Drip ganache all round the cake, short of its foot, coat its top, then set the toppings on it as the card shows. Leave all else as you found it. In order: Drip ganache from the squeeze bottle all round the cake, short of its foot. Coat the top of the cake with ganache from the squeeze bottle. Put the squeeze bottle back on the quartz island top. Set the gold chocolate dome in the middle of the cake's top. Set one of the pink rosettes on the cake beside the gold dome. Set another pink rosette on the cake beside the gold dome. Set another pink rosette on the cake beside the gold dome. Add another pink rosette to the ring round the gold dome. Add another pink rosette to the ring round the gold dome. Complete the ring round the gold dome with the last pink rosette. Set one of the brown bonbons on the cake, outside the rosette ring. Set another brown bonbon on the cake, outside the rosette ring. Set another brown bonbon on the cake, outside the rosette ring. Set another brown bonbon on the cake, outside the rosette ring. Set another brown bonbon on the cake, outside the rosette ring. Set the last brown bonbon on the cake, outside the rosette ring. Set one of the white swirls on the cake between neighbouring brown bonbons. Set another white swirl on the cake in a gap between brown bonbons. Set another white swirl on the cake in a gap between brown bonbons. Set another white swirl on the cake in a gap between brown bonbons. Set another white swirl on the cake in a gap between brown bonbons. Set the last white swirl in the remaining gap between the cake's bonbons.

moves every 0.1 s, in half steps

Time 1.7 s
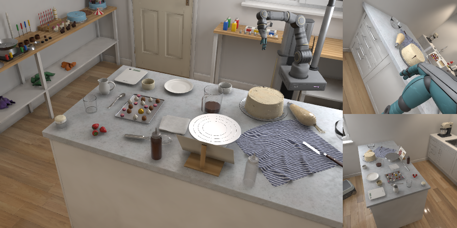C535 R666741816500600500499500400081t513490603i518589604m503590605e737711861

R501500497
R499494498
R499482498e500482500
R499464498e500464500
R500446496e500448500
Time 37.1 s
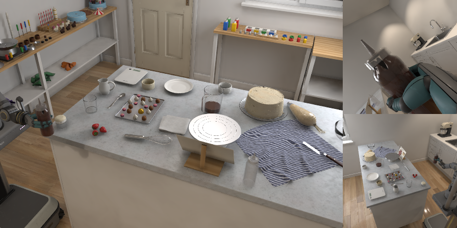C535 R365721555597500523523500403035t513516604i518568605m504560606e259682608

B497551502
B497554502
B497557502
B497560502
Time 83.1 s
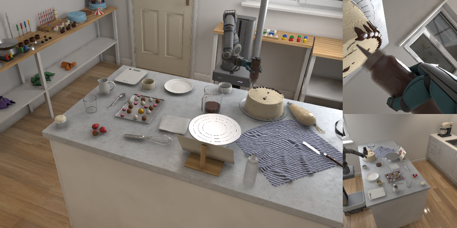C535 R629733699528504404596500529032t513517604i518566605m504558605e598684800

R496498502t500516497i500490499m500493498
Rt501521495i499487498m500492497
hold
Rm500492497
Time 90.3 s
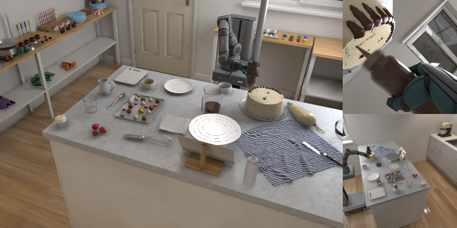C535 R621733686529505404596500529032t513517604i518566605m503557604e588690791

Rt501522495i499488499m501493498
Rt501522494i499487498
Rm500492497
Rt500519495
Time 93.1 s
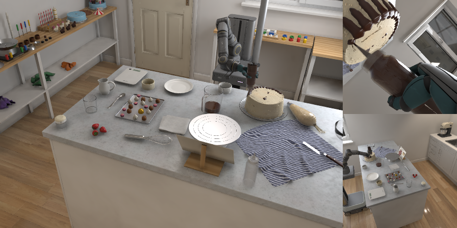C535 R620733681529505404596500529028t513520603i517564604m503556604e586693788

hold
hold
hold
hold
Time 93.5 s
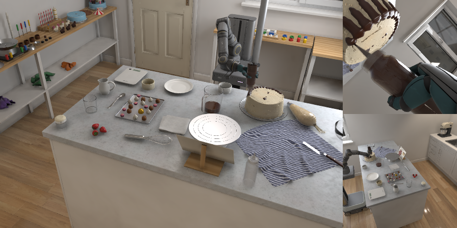C535 R620733681529505404596500529028t513519603i517564604m503556604e586693788

hold
hold
hold
hold
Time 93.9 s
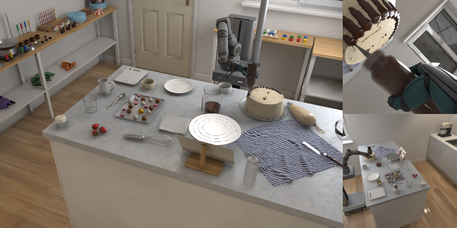C535 R620733681529505404596500529028t513519603i517564604m503556604e586693788

Rt500514497i500492499m501495498
R499498498t500511498i500494500
R501498482t499509499i500496500m500496499
R501498467t499508499i500497500m500497499
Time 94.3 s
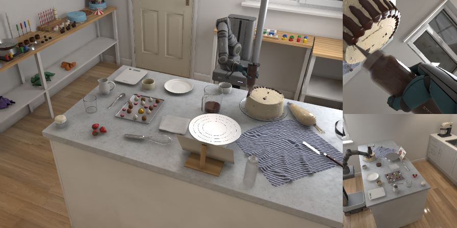C535 R620733680528504404596500529030t513518604i518565604m504556604e586693788

R501498467t499507499
Ri500497500m500497499
Rt500507499m500497499
R499498498t500507499
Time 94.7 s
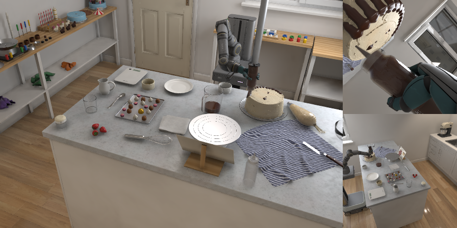C535 R621733676529505404596500529031t512518604i518566605m504557604e585695785

Rt500506499m500498499
Ri499497500
Rt500509499i499496500m500497499
Rt501516497i499491499m500495498
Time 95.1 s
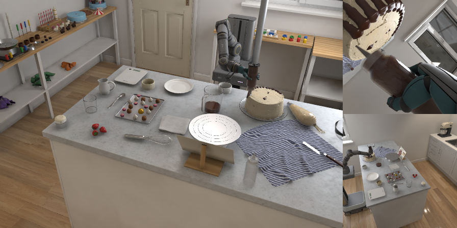C535 R621733676529505404596500529031t513518604i517566605m504557604e585695784

Rt501520495i500488498m500493497
R499498503t501520495i500487498
Rm500493498
Rt501517496
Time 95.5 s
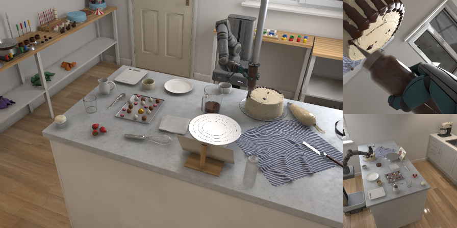C535 R621733676528505404596500529027t513520603i518564604m504556604e585695785

hold
R498498501
hold
hold
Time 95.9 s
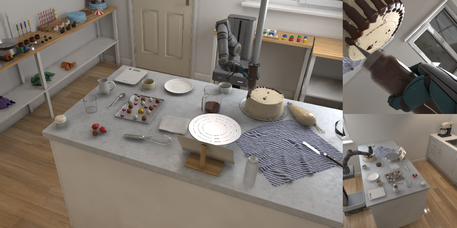C535 R621733676529505404596500529027t513520603i518563604m504556604e585695785

hold
hold
hold
hold
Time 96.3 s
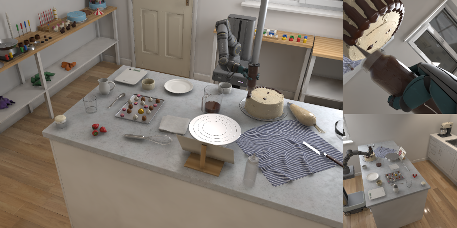C535 R621733676529505404596500529027t513520603i518563604m504556604e585695785

Rt500514498i499493500m500495499
R499498498t500511498i499495500
R505498482t500509499i499496500m500496499
R511498466t500508499i500496500m500497499
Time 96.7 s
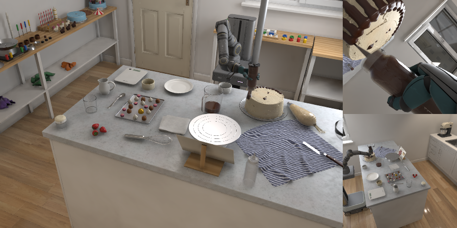C535 R621733675529504404596500529029t513519604i517565604m503556604e585695784

R510498467t499507499i500496500
R506498480t499507499i500497500
Rt499507499m500498499
Rt499507499
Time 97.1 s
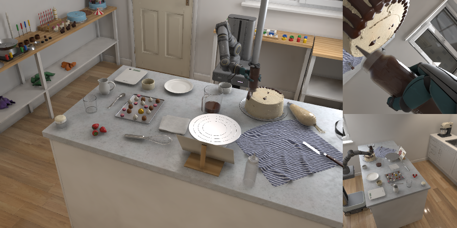C535 R622733671529505404596500529031t513518604i518566604m503557604e585698781

Rt499506499i500497500
hold
Rt500508499i499496500m500497499
Rt501516497i499491499m501495498
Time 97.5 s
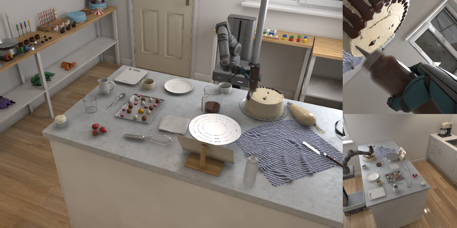C535 R622733671529505404596500529031t513518604i517566604m503557604e585698781

Rt501520495i499488498m501493497
Rt501520495
Ri500489499m500493498
hold
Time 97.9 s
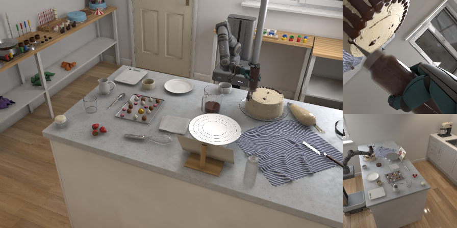C535 R622733671529505404596500529027t513520603i518564604m504556604e585698781

hold
hold
hold
hold
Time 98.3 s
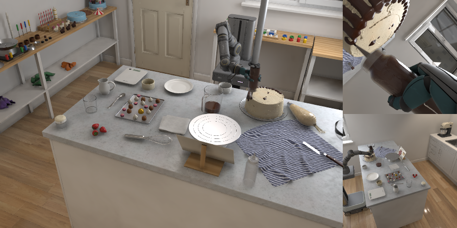C535 R622733671528505404596500529027t513520603i518564604m504556604e585698781

hold
hold
hold
hold
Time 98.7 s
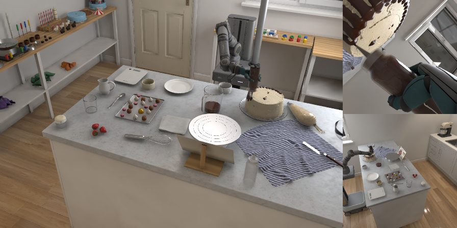C535 R622733671529505404596500529027t513520603i518564604m504556604e585698781

Rt500513497i499492499m500495498
R502496499t500510499i499494500m500496499
R509496485t500508499i499495500
R517496470t500508499i500496500m500497499
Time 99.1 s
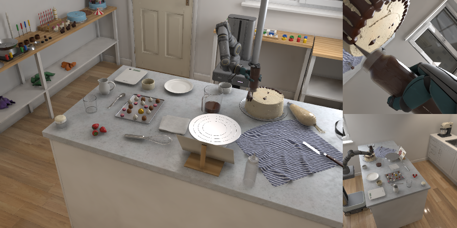C535 R623732670529505404596500529030t513518604i517565604m504556604e585698781

R516498471t500508499i500497500m500498499
R509498481t499507499
hold
Rt499506499
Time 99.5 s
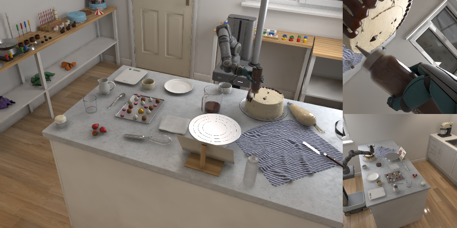C535 R625732667529505404596500529031t513518604i518566604m504557604e586700778

Ri500497500
Rt500506500
Rt500508499i499496500
Rt501516497i499491499m500495498
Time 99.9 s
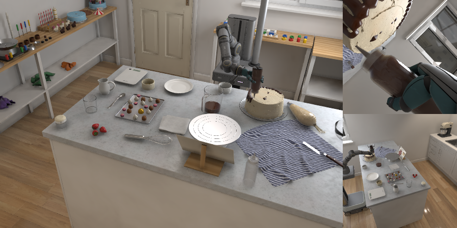C535 R625732667528505404596500529031t513517604i518566605m504557604e586700778

Rt501521495i499488499m500494498
Rm500493498
Ri500488499
Rt501518496
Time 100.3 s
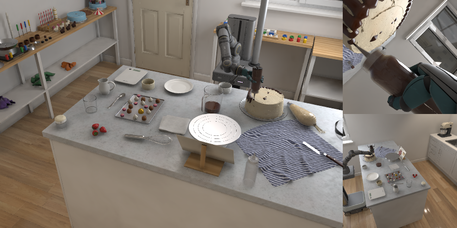C535 R625732667528505404596500529028t513520603i518564604m504556604e586700778

hold
hold
hold
hold
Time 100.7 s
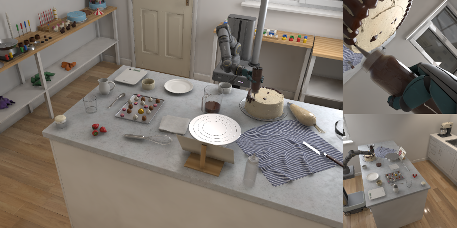C535 R625732667529505404596500529028t513519603i518564604m504556604e586700778

hold
hold
hold
hold
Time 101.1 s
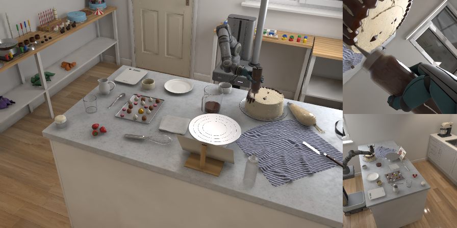C535 R625732667529505404596500529028t513519603i518564604m504556604e586700778

Rt500514497i499492499m500496498
R502498499t500511498i499494499m500497499
R511498484t500509499i499495500
R520498471t500508499i500496500m500498499
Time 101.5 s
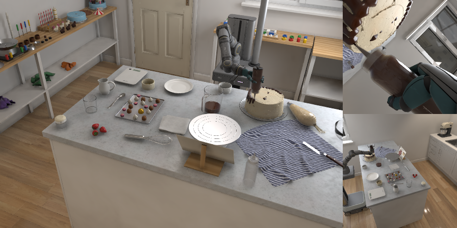C535 R626732666529505404596500529029t513519604i517565604m504556604e586700777

R520498471t500507499i500497500
Rt500507499m500498500
Rt499506499
Rm500498500
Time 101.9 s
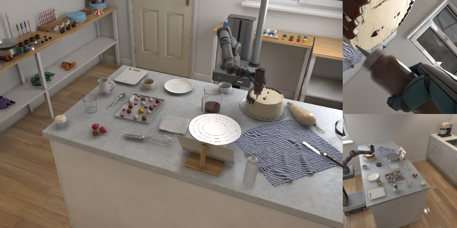C535 R628733663529505404596500529031t513518604i518566604m504557605e587702774

Ri500497500
hold
Rt500509499i500496500
Rt501516497i499491499m500495498
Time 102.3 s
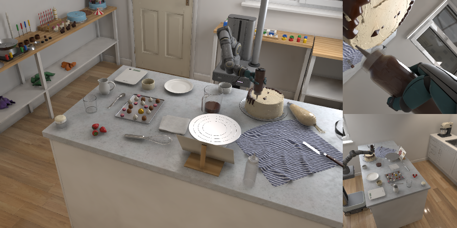C535 R628733663528505404596500529031t513518604i518566604m504557605e587702774

Rt501520495i499488498m500493497
Rt501520495
Ri500489499
Rt500517496
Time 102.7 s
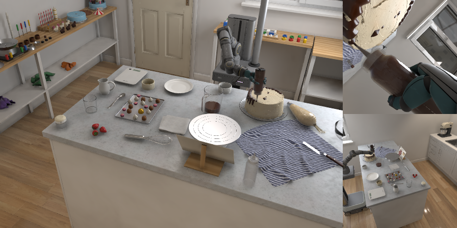C535 R628733663528505404596500529027t513520603i517564604m504556604e587702774

hold
hold
hold
hold
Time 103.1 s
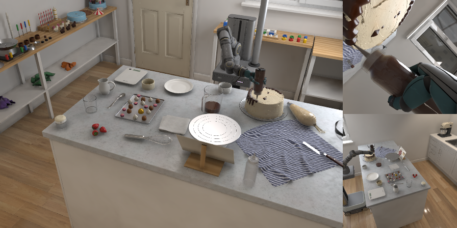C535 R628733663528505404596500529027t513520603i518564604m504556604e587702774

hold
hold
hold
hold
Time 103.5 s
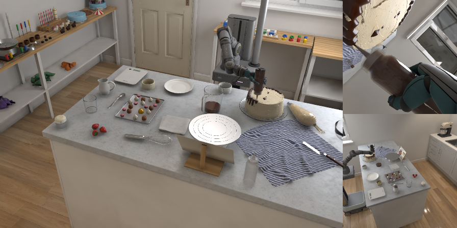C535 R628733663528505404596500529027t513520603i518564604m504556604e587702774

Rt501513498i499492500m500496499
R500498500t500511498i499494500
R513498490t500509499i499495500m500497499
R523498479t500508499i500495500m500498500
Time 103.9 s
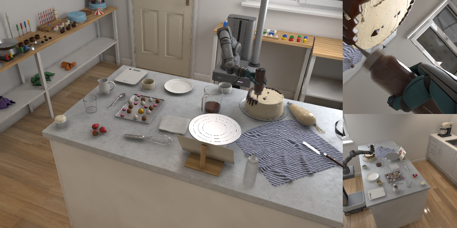C535 R629733662528505404596500529029t513519604i517565605m503556604e587703774

R523498479t500507499i500496500
Rt500507499
Rt500507499i500497500m500498499
R500496500t500506499
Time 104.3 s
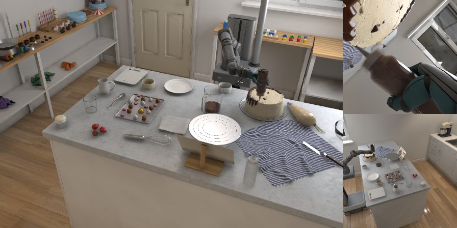C535 R631733659529505404596500529031t513518604i518566605m503556604e588704772

hold
Rt500506500m500499500
Rt500509499i500495500m500498500
Rt501516497i499491499m500496499
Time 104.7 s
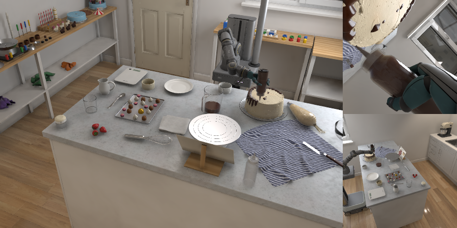C535 R631732659528505404596500529031t513517604i518566605m503557605e589704772

R499498503t501521495i499488498m500494498
Ri499488498
Rm500494498
hold
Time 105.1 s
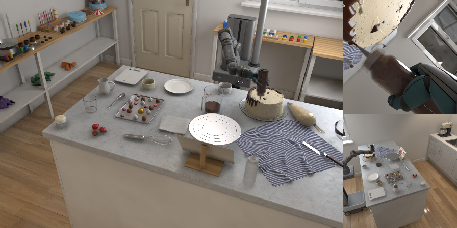C535 R631733660528505404596500529027t513520603i517564604m503556604e589704772

hold
hold
hold
hold
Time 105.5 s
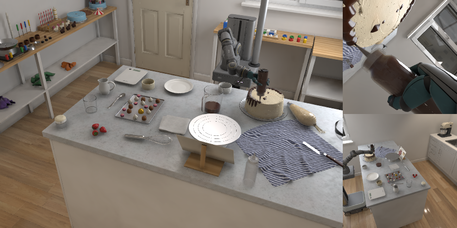C535 R631733660529505404596500529027t513520603i517564604m503556604e589704772

hold
hold
hold
hold
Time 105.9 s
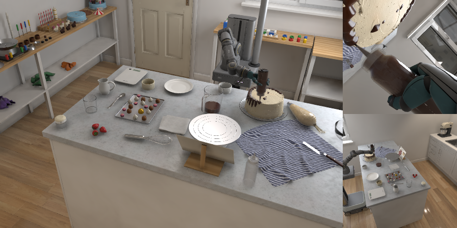C535 R631733660529505404596500529027t513520603i517564604m503556604e589704772

Rt499513497i500492500m501495498
R503498501t499510498i500494500m501496498
R516498493t499508499i500496500m500497499
R531498486t499508499i500496500m500498499
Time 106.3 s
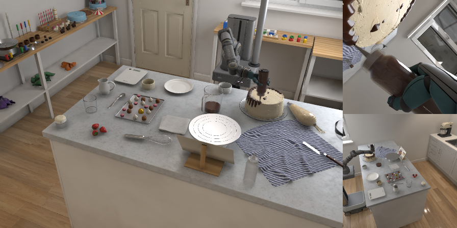C535 R632733659528505404596500528029t512519604i518565604m504556604e589704771

R530496484t499507500i500497501m500498500
Rt499507500m500499500
Rt500507499i500497500
Rt500507499
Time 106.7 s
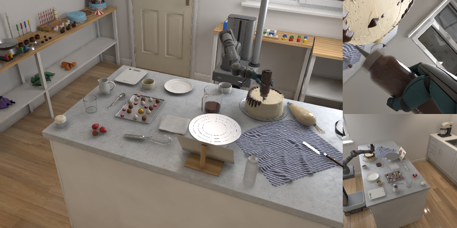C535 R636732657529505404596500529032t512517604i518567605m504557605e590706770

hold
R499498503
hold
Rt500506499
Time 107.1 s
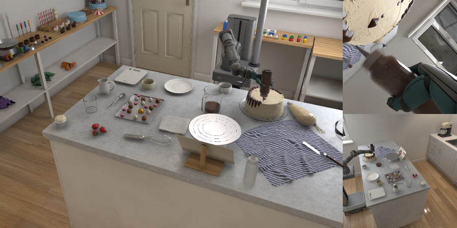C535 R636732657528505404596500529032t512517604i518566605m504557605e590706770

Rt500509499i499495500
R496498502t501516497i499491499m500495499
R496498500t501521495i499487498m500494498
hold
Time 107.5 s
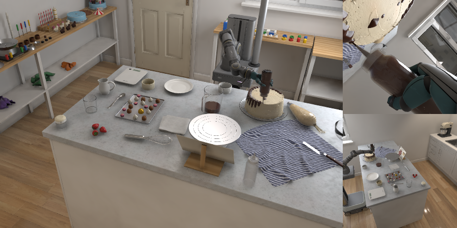C535 R636733657528505404596500529028t513520604i517564604m504556604e590706770

Rm500494498
Rt501518496
hold
hold
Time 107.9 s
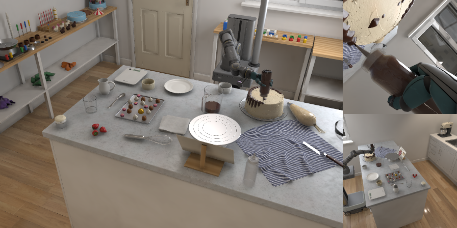C535 R636733657529505404596500529027t513520603i517564604m504556604e590706769

hold
hold
hold
hold
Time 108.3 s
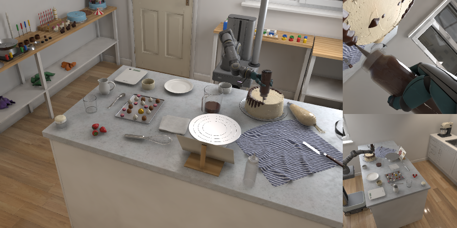C535 R636733657529505404596500529027t513520603i517564604m504556604e590706769

hold
hold
Rt500514497i500493500m500496498
R503498501t500511498i500495500m500496499
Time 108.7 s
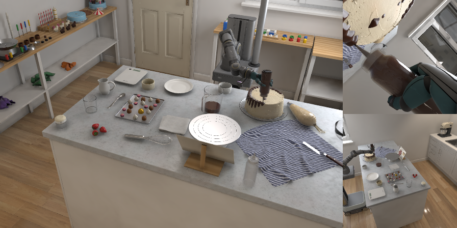C535 R636733657528505404596500529028t513520603i518564604m503556604e590706769

R518498496t500509499i500496500m500497499
R534498492t500507499m500498499
R532496492t500507499i500496500m500498499
Rt500507499i500497500
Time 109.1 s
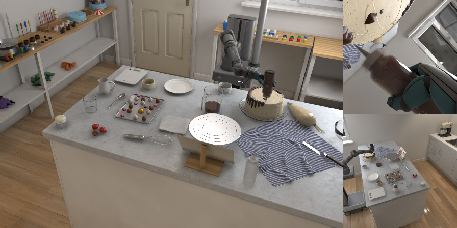C535 R640733656529505404596500529030t513518604i518565604m503556604e592706768

Rt500507500m500498500
Rt500506499m500499500
R500498500
Ri499497500
